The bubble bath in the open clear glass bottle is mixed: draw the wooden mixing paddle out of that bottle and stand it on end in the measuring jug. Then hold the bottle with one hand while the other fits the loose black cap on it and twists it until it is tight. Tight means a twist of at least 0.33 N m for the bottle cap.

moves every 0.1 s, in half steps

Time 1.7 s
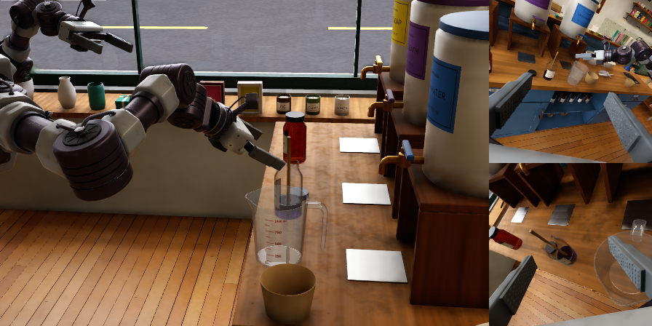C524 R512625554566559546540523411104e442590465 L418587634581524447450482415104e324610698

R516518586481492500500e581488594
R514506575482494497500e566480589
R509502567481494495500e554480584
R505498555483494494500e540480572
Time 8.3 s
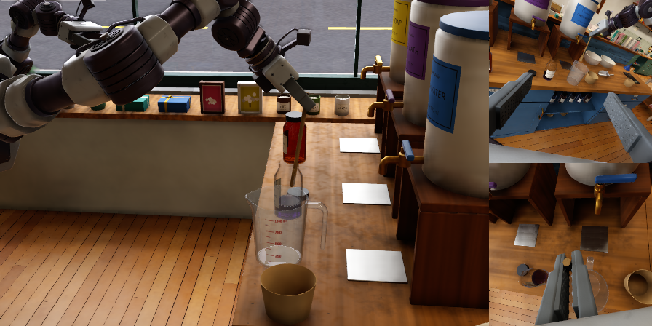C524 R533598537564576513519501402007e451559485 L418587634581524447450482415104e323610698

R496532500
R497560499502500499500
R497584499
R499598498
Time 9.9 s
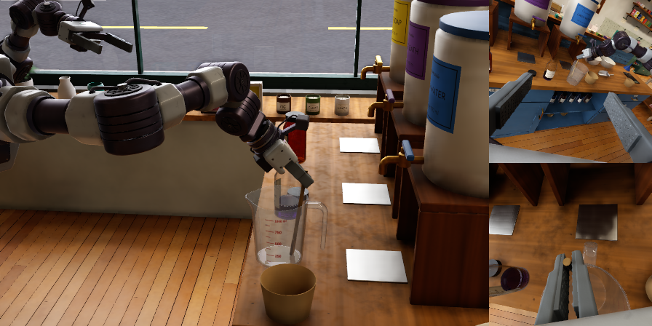C524 R533639536564576514519501402010e452579478 L418587634581524447450482415104e323610698

hold
hold
hold
hold
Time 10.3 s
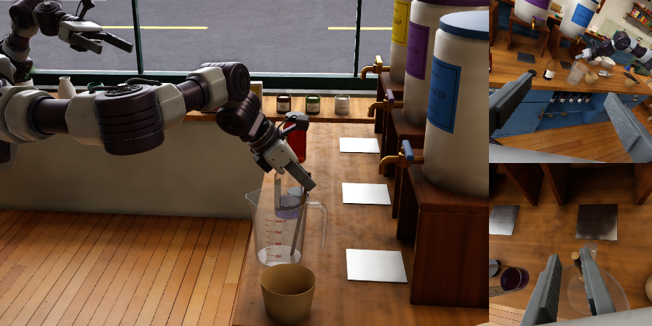C524 R533639536564576513519501402026e452579478 L418587634581524447450482415104e323610698

R494492501500500500514
R488482500
R482464497
R474448495
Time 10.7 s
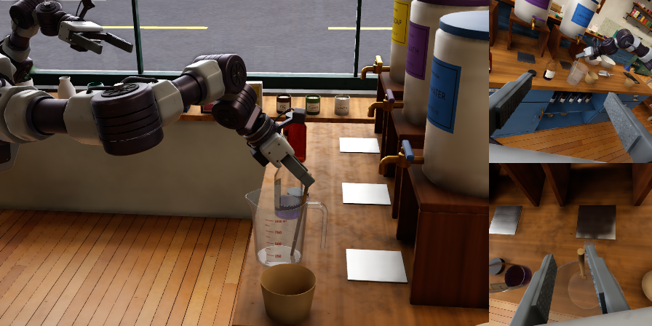C524 R532636536564576514519501402040e451578477 L418587634581524447450482415104e323610698

R469444502499498498500
R467448515499494498500
R472468535501486497540
R477492560503478494540
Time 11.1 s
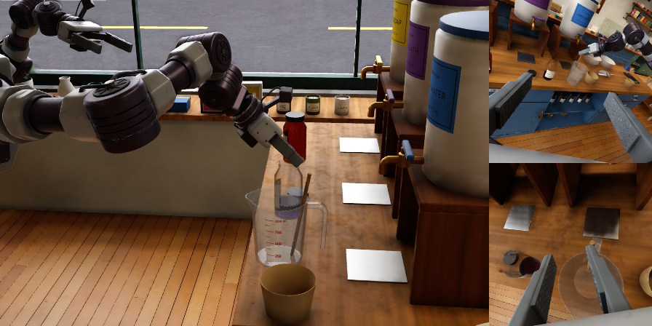C524 R525626541564574519526501404044e450576476 L417587634581524447450482415104e323610698

R482516576503474494540
R484524586502470492540
R482528592504466491540e513502518
R482530595506464490532
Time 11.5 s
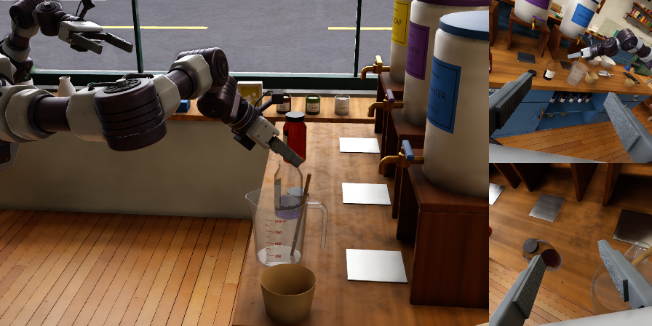C524 R522632560563570535548501412079e452577479 L418587634581524447450482415104e323610698

R481526590506466490500
R482526583504470491500
R485520569505474492500
R490514550504482495500
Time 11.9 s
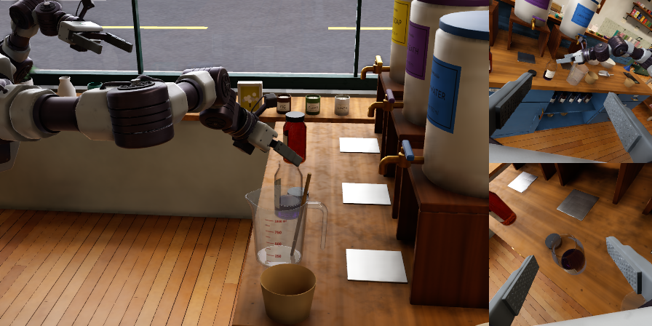C524 R520637575559566547563500422098e456579483 L418587634581524447450482415104e323610698

R493506527502490496500
R494500510
hold
R497498499
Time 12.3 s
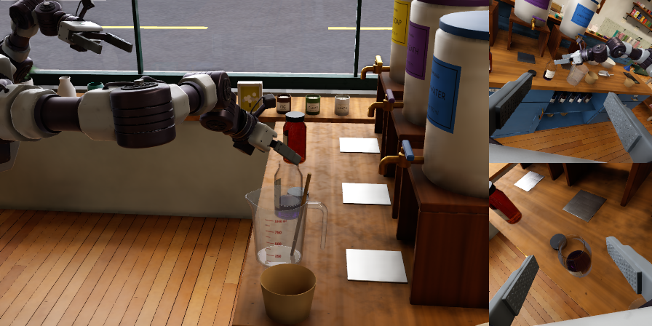C524 R519638578557564551566500425098e456580484 L418587634581524447450482415104e323610698

hold
R499504503
R503516505
R507534508500498500500
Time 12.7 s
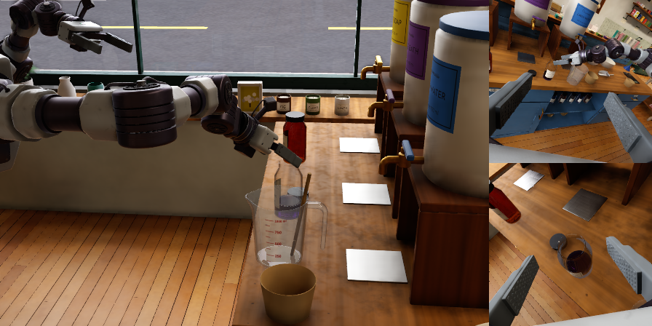C524 R520641579557564551567500425098e457580485 L418587634581524447450482415104e323610698

R513554511
R517568518e520518534
R519572521
R518564519502500499487
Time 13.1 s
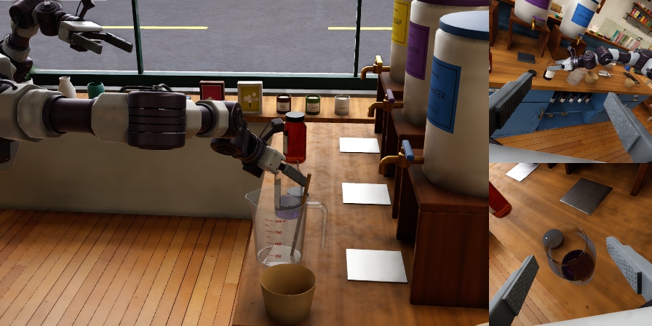C524 R524655583557565551567500426098e461584491 L418587634581524447450482415104e323610698

R516550516
R513534513
R508518509
R503506505
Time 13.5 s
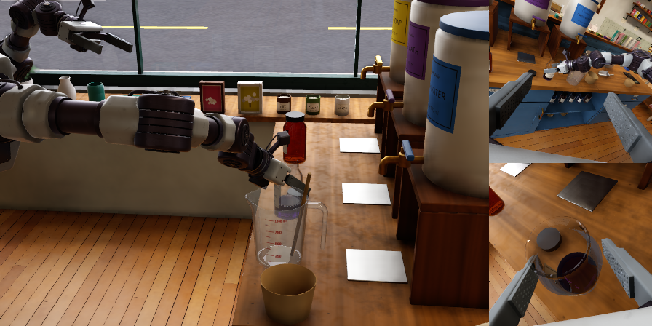C524 R527662586557564552567500426085e463588496 L418587634581524447450482415104e323610698

hold
hold
R497498499500500500460
R497498499500500500460
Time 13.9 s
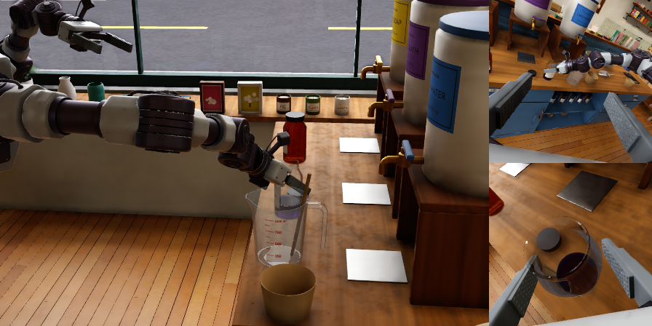C524 R527662586557564552567500426083e463588496 L418587634581524447450482415104e323610698

R498498501500500500460
R498498501500500500460
R497498499500500500460
R497498499500500500490
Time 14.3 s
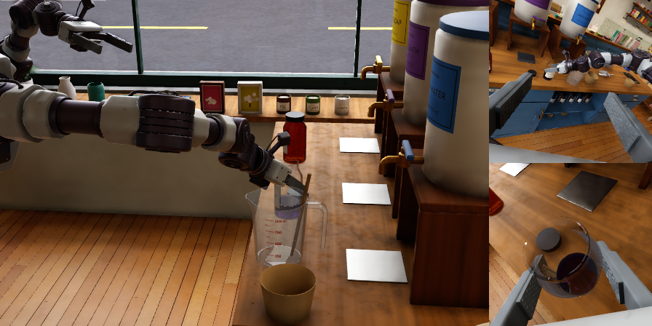C524 R527662586557564552567500426068e463588497 L418587634581524447450482415104e323610698

R497498499500500500490
R497498499500500500490
hold
hold
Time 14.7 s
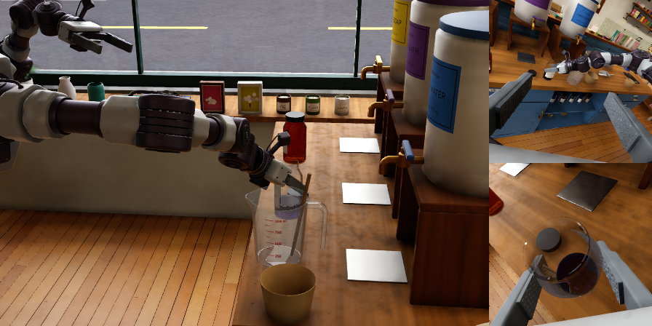C524 R527662586557564552567500426067e463588497 L418587634581524447450482415104e323610698

hold
hold
R497488499 L502512499499502498494
R494478501 L510530497500504496500
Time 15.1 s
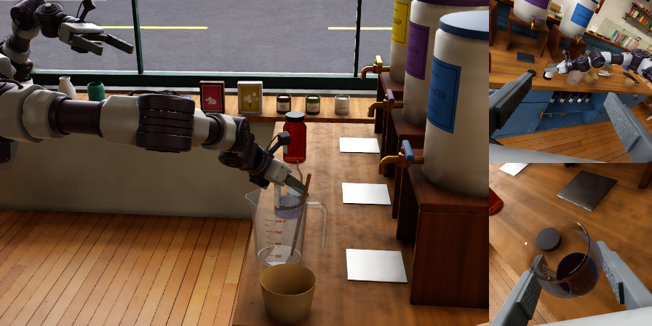C524 R527661586557564551567500426067e463588496 L418589634581523446449482416102e323611698

R482464506499502498500 L522554494499508494500
R467462510499506498500 L531572493499510491500
R441466518502510499500 L534586491499512491500
R419478527502514499500 L537590492499512491500
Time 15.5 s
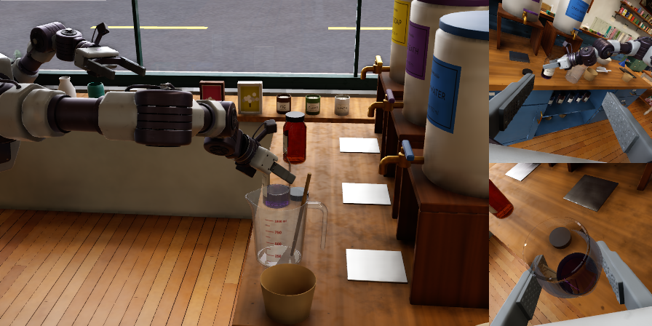C524 R520656588559564549564500423067e463585496 L425602633578519440442485420098e324626693

R404486531500516500500 L539592491498512489500
R401492533500516500500e521474571 L539594491498512489500
R403502532500516500500e523468598 L539594491499512491500
R409512531500516500500 L539594491499514491500
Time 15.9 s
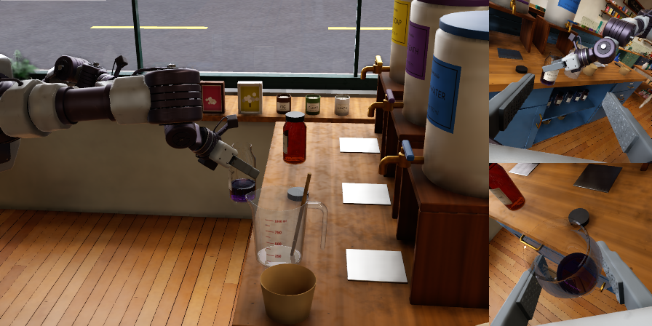C524 R498655595565564541553500415067e466580508 L435625630572513432433489427098e327641685

R416526527500514500500 L540592493498514489500
R419538524500514500500 L539594491498512489500
R424544524498514501500e487492694 L538594489499512491500
R426544525497514499500e460488712 L538592489499512491500
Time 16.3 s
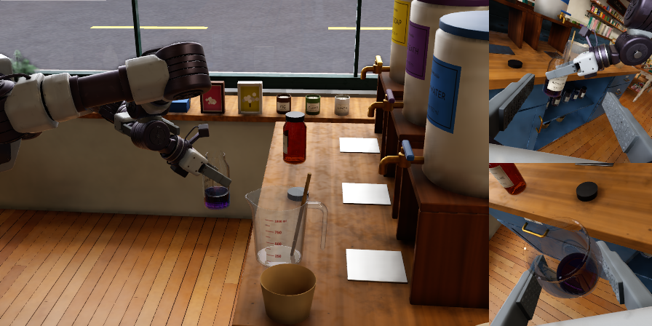C524 R482664600568565534545501411067e467577541 L444646628565506424425493435098e333648679

R427542522499512498500e432492715 L535592481499510491500
R432538519499512498500e413498691 L531586474500508493500
R449526512499510498500e417500642 L526582466500508493500
R465516507e438500588 L525580460500508493500
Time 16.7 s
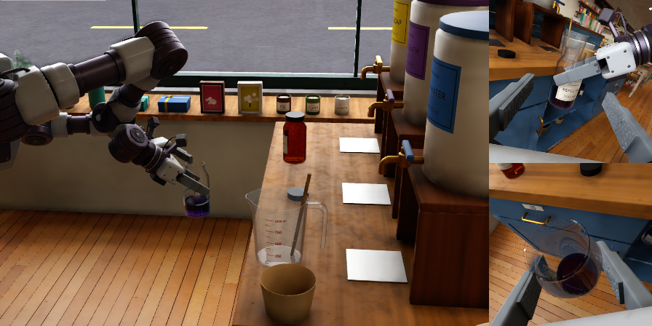C524 R471671604571564530539500408067e451576580 L450663624560502420420497440098e344650672

R481508500500504500500e470500539 L523576456501508495500
Re492502510 L524568458501506497500
L518552468501504497500e547490477
L509534481e531490489
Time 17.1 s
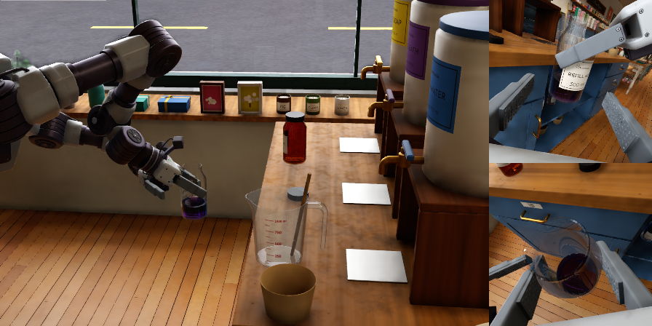C524 R469672604571564528537500407067e447576586 L456678615556500417417500444098e355651666

L502514492e515494498
hold
L497498499
hold
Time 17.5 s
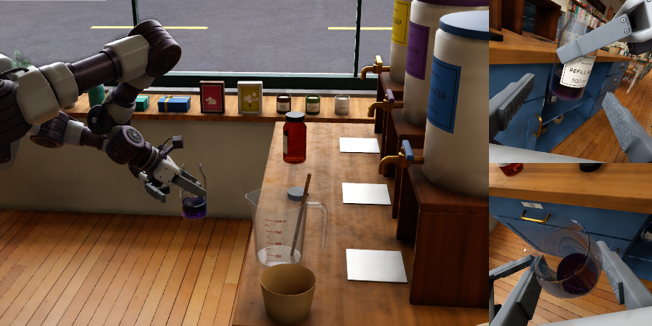C524 R469672604571564528537500407067e447576586 L456680615556500417417500444098e356650666

hold
hold
R498498497 L498496497
hold
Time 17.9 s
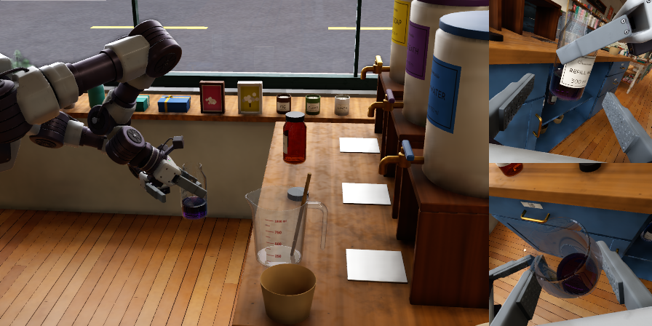C524 R469672604571564528537500407067e447576585 L456680615556500417417500444098e356650666

L496496498
R496498498
hold
R496498498
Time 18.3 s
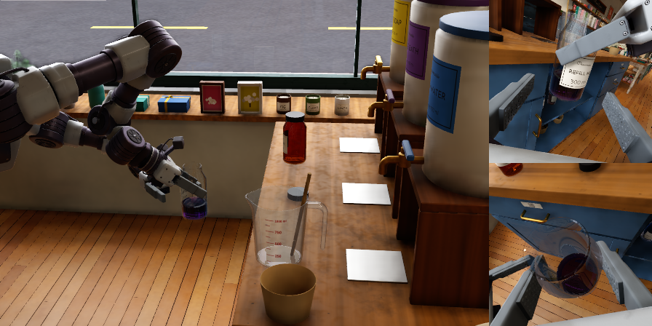C524 R469672604571564528537500407067e447576585 L456679615556500417417500444098e356650666

L500498493
L507498484
L516500472500502500500
L526500457
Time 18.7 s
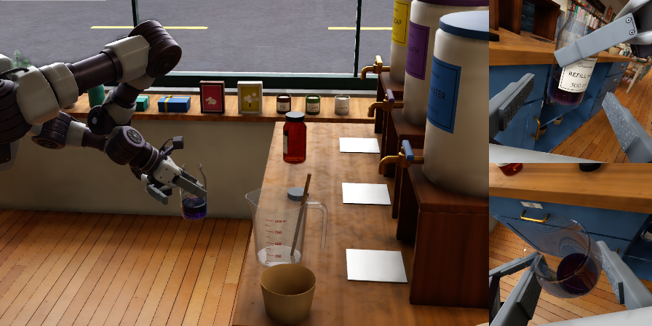C524 R469672604571564528537500407067e447576585 L458680611555500417417500445098e358650664

L534498447
L535498442
L532498448500500500487
L526500457
